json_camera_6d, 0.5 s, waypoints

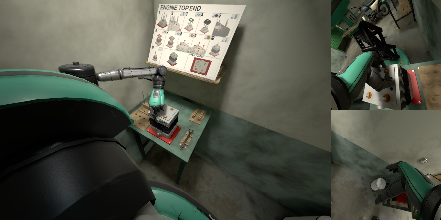R 577 177 25, 1 70 71, 68 -52 51, 96, tips 15 -12 123, 21 106 124, 4 106 125, -13 107 122, -28 104 102. L -58 13 626, 2 70 71, 19 -70 69, 12, tips 17 -27 108, 17 -64 109, 7 -44 65, -10 -42 58, -22 -40 52. Base. Head 43 45. Camera 639, -1 -70 -71
{"right": {"position": [0.577, 0.177, 0.025], "rotation": [-0.731, -0.482, 0.483, 0.682, -0.523, 0.511], "gripper": 0.096, "thumb": [0.015, -0.012, 0.123], "index": [0.021, 0.106, 0.124], "middle": [0.004, 0.106, 0.125], "ring": [-0.013, 0.107, 0.122], "little": [-0.028, 0.104, 0.102]}, "left": {"position": [-0.058, 0.013, 0.626], "rotation": [-0.982, -0.122, 0.143, 0.187, -0.701, 0.688], "gripper": 0.012, "thumb": [0.017, -0.027, 0.108], "index": [0.017, -0.064, 0.109], "middle": [0.007, -0.044, 0.065], "ring": [-0.010, -0.042, 0.058], "little": [-0.022, -0.040, 0.052]}, "base": [0.000, 0.000, 0.000], "head": [0.751, 0.784]}

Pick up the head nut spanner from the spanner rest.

{"right": {"position": [0.577, 0.177, 0.025], "rotation": [-0.731, -0.482, 0.483, 0.682, -0.523, 0.511], "gripper": 0.096, "thumb": [0.015, -0.012, 0.123], "index": [0.021, 0.106, 0.124], "middle": [0.004, 0.106, 0.125], "ring": [-0.013, 0.107, 0.122], "little": [-0.028, 0.104, 0.102]}, "left": {"position": [-0.056, 0.013, 0.627], "rotation": [-0.982, -0.122, 0.144, 0.188, -0.701, 0.688], "gripper": 0.010, "thumb": [0.018, -0.029, 0.107], "index": [0.017, -0.065, 0.108], "middle": [0.007, -0.044, 0.074], "ring": [-0.010, -0.040, 0.065], "little": [-0.022, -0.039, 0.058]}, "base": [0.000, 0.000, 0.000], "head": [0.751, 0.784]}
